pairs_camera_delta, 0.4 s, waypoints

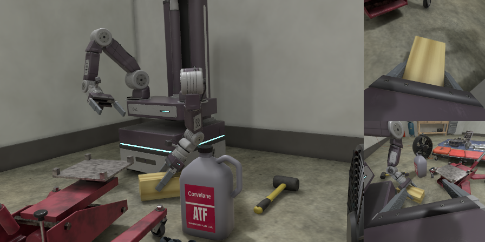R -317 -39 1532, 56 51 -66, -74 -5 -67, 110. L -106 271 1462, -61 79 0, -21 -16 97, 89. Camera 560, -5 -98 -17

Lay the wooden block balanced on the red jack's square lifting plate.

R: position x=+0 y=-1 z=+0 rotation rx=-0.1 ry=+0.0 rz=+0.0 | L: position x=-1 y=-38 z=-6 rotation rx=+0.0 ry=+0.1 rz=+0.0 grip=-10
